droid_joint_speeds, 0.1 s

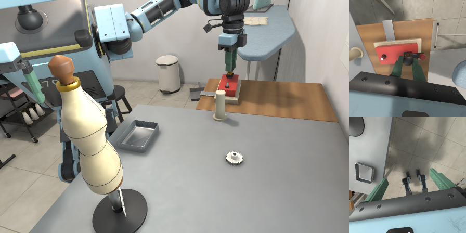R joints 152 10 -90 81 -65 98 -106, 498 5 192, 0 0 -100, 0 -100 0, 110. L joints 79 119 -47 103 111 -85 -148, 304 626 91, 0 0 -100, -65 76 0, 25. Torso joints 261. Base. Camera 1003 283 410, -82 14 -56, 23 97 -10

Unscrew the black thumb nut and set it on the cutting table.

[0.00, -0.01, 0.00, -0.01, 0.00, 0.00, 0.00, 0.00, -0.18, 0.14, -0.01, -0.01, 0.19, 0.23, 1.96, 0.86, 0.000, 0.000, 0.000, 0.00]
